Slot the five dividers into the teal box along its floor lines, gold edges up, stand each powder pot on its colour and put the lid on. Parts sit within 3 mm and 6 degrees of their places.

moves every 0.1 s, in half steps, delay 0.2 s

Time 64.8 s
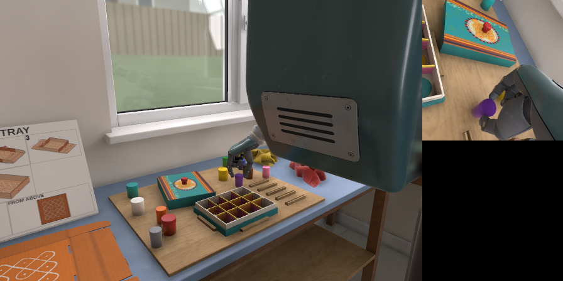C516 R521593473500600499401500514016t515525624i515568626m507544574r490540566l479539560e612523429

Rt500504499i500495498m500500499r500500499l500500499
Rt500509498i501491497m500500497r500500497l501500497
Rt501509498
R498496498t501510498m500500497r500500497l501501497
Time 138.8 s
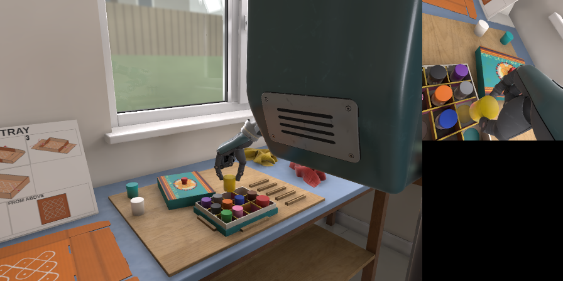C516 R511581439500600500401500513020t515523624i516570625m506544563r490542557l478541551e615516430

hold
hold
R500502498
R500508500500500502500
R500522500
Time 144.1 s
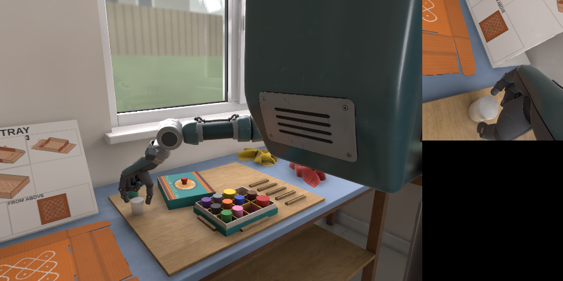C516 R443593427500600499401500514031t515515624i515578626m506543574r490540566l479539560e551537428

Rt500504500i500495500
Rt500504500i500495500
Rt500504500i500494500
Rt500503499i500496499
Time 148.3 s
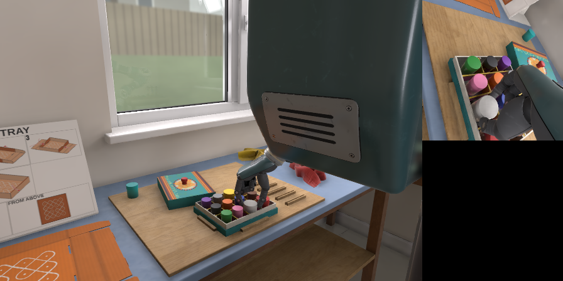C516 R525592420499600499401499514020t515522624i515570625m506545563r490542556l478542551e626515422

Rt500499500i500502500
Rt500498500i500502500
R500498498t500497500i500503500
R500486498t500494500i500507500m500499504r500500503l500500502
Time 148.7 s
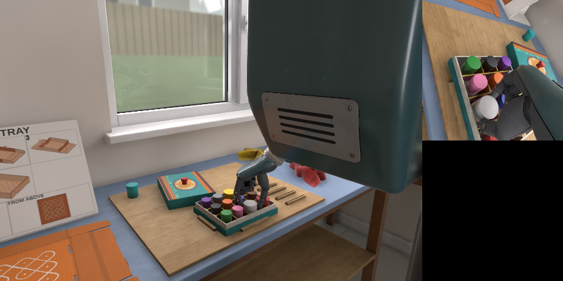C516 R524592420499600499401499514023t515520624i515572625m506545563r490542556l478542551e626515422

R498474498m500498507r500499504l500499503
R492468499m500498507r500497505l501497504
R479470506500500500500m500500506r500499505l501498505
R448480517m500500505r500500504l500500503
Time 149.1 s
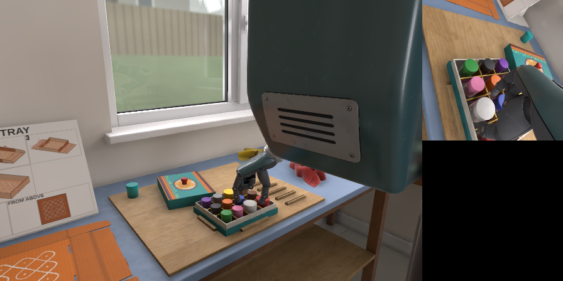C516 R524589420499600499401499514031t515515624i515578625m506544568r490541559l478541553e627514422

R414494529500502500500r500501503l500500503e434544533
R389500539500504500500r500500502e407554540
R377500545500504500500r500500502
R370500547500504500500l500500501
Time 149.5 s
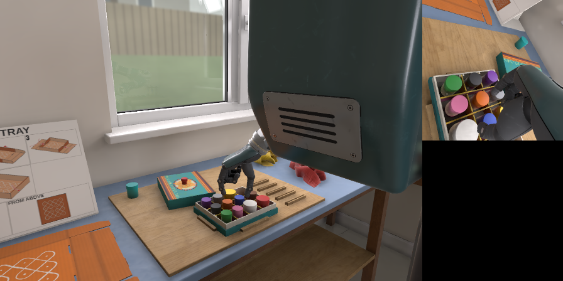C516 R511586425499600499401499515032t515514624i515579625m506543574r490541564l478539558e619518426

R370498547500504500500
R371498545502504500500
R372498547502504502500
R372500547502504502500
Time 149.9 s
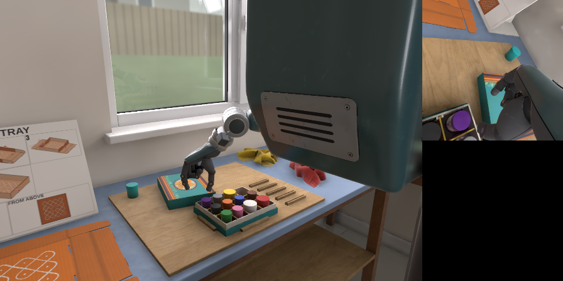C516 R484586435499600498401500517032t515514624i515579625m506543574r490541566l478539559e594529433

R372500547502504500500e369498502
R370500547502504500500
R374500547502504500500
R385500542502504502500
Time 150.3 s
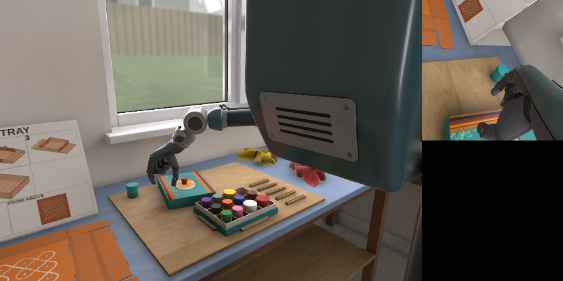C516 R457586444500600498402500519032t515514624i515579625m506543574r490541566l478539559e567531435

R401500538502504502500
R437500524
R471500511
R493500505
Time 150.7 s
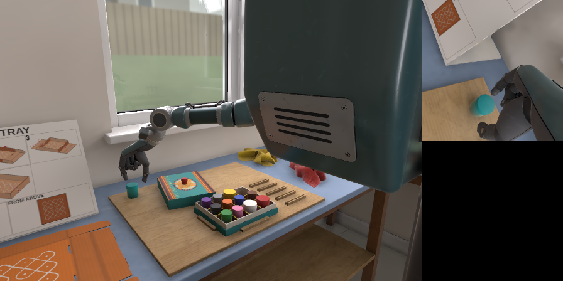C516 R433586452500600498402500521032t515514624i515579625m506543574r490541566l478539559e539528429

hold
hold
hold
R500504496502502498500
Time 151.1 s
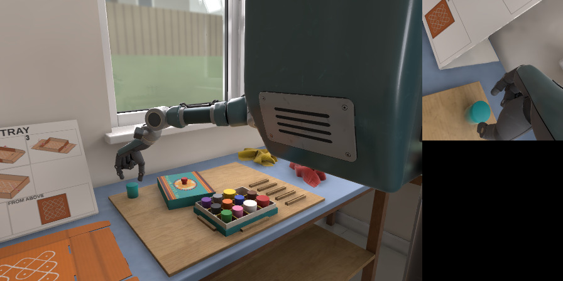C516 R431586453499600499402499522032t515514624i515579625m506543574r490541566l478539559e534527427

R502510496
R502520496
R502530498
R500524498
R500514498
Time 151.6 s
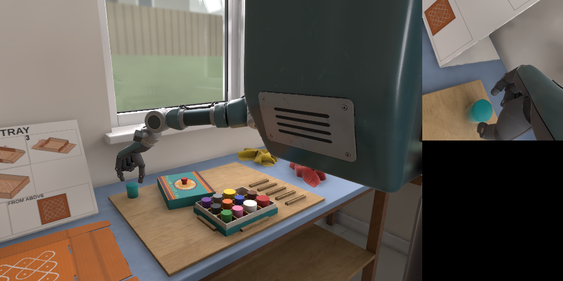C516 R431589453500600500403500523032t515514624i515579625m506543574r490541566l478539559e534528426

R500506496
hold
hold
hold
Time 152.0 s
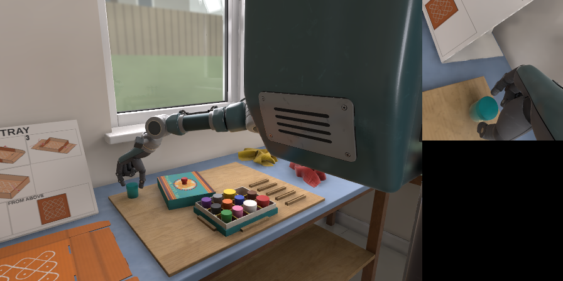C516 R431593453500600500403500522032t515514624i515579625m506543574r490541566l478539559e533529424

Rt500505500i500495500
hold
Rt500505500i500495500
Rt500504500i500495500
Rt500504500i500495500
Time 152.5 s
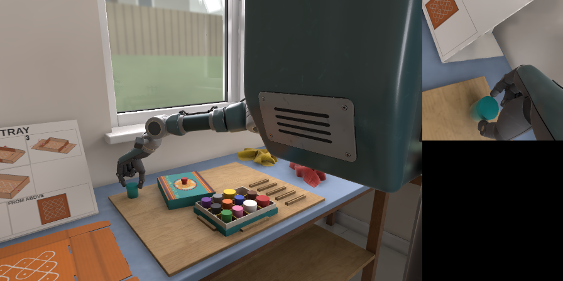C516 R431593453500600500403500522026t515518624i515575625m506543574r490541566l478539559e533529424

Rt500504500i500495500
Rt501500500i500499500
Rt501504499i501495499
Rt500509498i501491498m500500497r500500497l501500497
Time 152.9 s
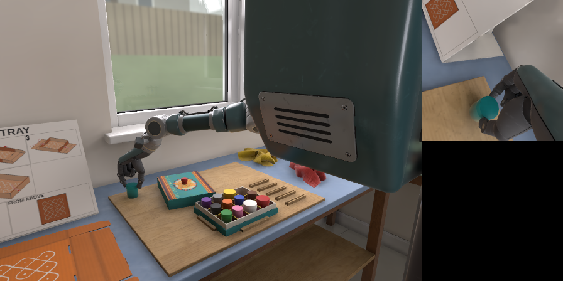C516 R431593453500600500403500522021t515521625i515571626m506543574r490541566l478539559e533529424

hold
R500492496i501491498m500500497r500500497
R500480496t501508499m500500497r500500497l501501498
R515458496m500500497l501501498
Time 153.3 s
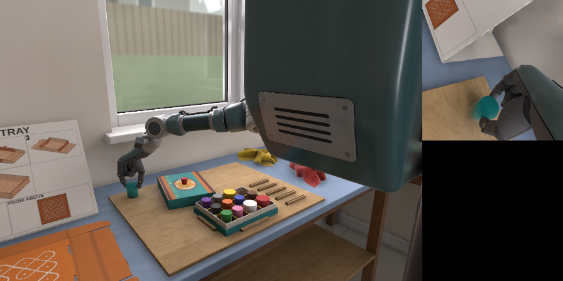C516 R431593453500600500403500522020t515522624i515570625m507543571r490541563l479539557e533529424

R535430494m500500497r500500497l500501498e552478540
R567424491500498500500
R602438487500496500500m500500497r500501497l500500498
R628464483500496498500
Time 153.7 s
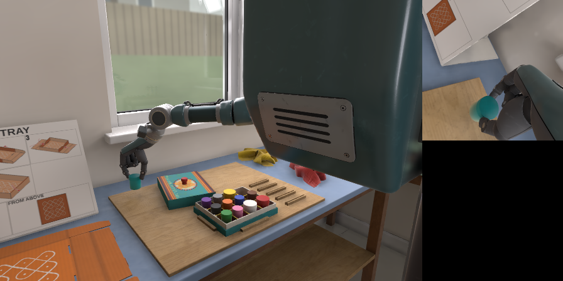C516 R436582453499600500403499522020t515522624i515570625m507543567r490541560l479540554e539527429

R637484482500496498500m500500497r500501498l500501498
R637496482500494500500
R637500482m500501498r499501498l500501499
R639500482498496498500e636480492
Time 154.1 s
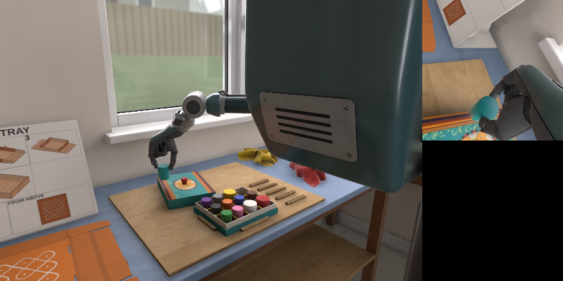C516 R463576451500600501402499520020t515522624i515570625m507543564r490542557l479541552e566526437

R639502480498496498500e632468486
R639502482498494498500
R639502482
R628508483500496498500
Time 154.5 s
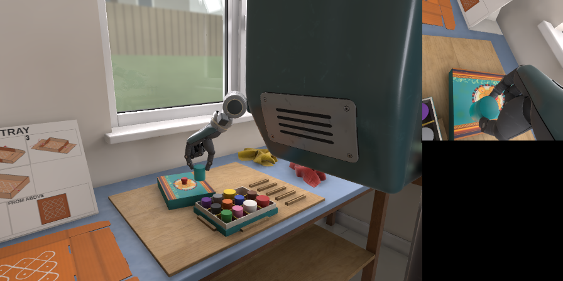C516 R491576448499600501401499517020t515522624i515570625m507544563r490542556l478541551e594522437

R612522484500496500500
R582526489
R547520493
R517512496500498498500
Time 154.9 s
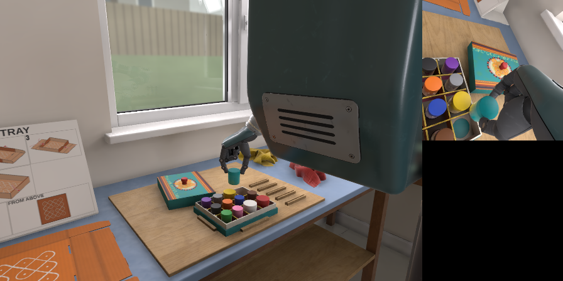C516 R517579446499600500401499514020t515522624i515570625m507544563r490542556l478541551e618513429

hold
hold
R500498498
hold
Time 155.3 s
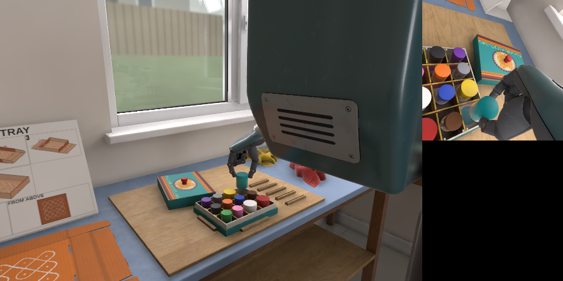C516 R521581446500600500401500513020t515522624i515570625m507544563r490542556l478541551e623511427

R500500498
R500504498498502502500
R500514498496502502500
R500528498
R498538496
R498542498
